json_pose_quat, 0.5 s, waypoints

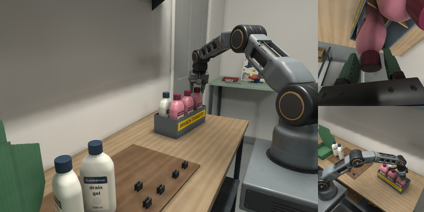R 523 -445 193, 14 -23 -96, 86 51 1, 49. Base. Camera 132 711 456, 46 -84 -28, -88 -48 0
{"arm": {"position": [0.523, -0.445, 0.193], "rotation": [0.119, 0.491, 0.861, -0.064], "gripper": 0.049}, "base": [0.000, 0.000, 0.000]}

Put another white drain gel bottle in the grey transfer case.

{"arm": {"position": [0.523, -0.440, 0.227], "rotation": [0.113, 0.498, 0.857, -0.062], "gripper": 0.052}}
